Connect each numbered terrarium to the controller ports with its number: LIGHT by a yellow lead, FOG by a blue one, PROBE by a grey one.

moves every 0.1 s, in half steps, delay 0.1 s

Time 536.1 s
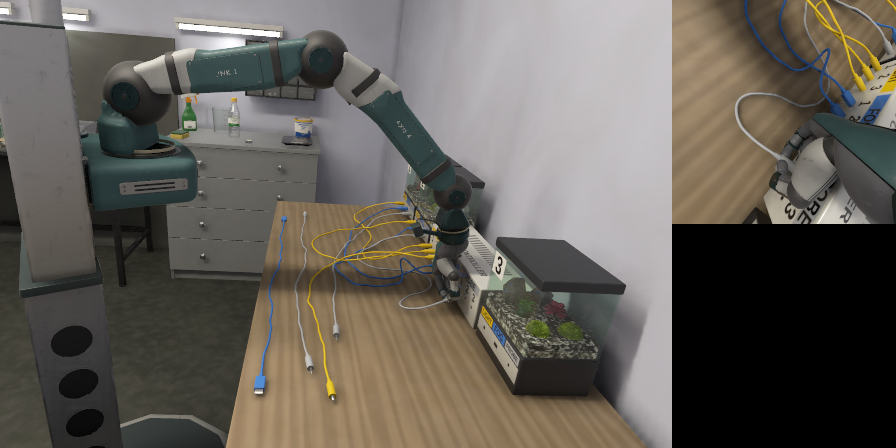C521 R570618451522577440501561579000t518537606i519556607m506545562e494504459

R504498501
R506498501
R508498500
R506500499
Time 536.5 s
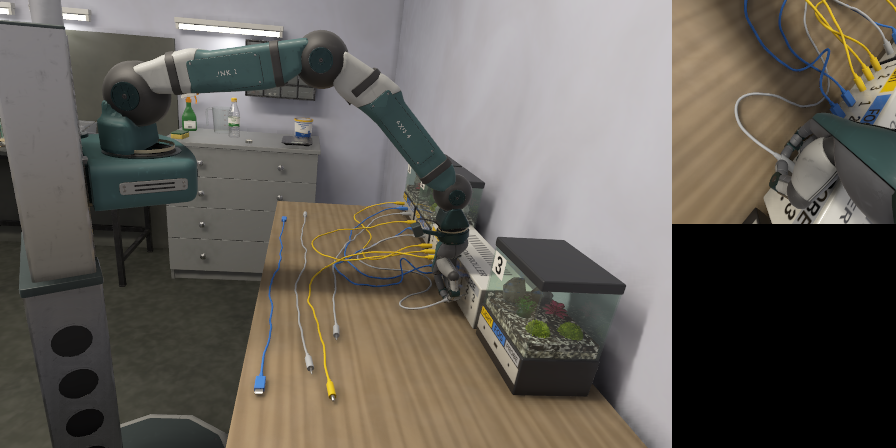C521 R570618451522577440501561579000t518537606i519556607m506545562e494504459

R504500501
hold
hold
hold
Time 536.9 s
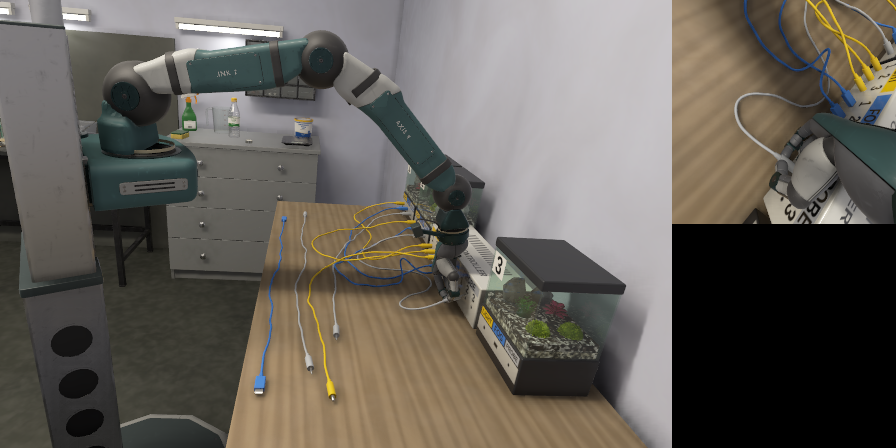C521 R570618451522577440501561579000t518537606i519556607m506545562e494504459

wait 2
R504502499
R502500502
hold
R504498501
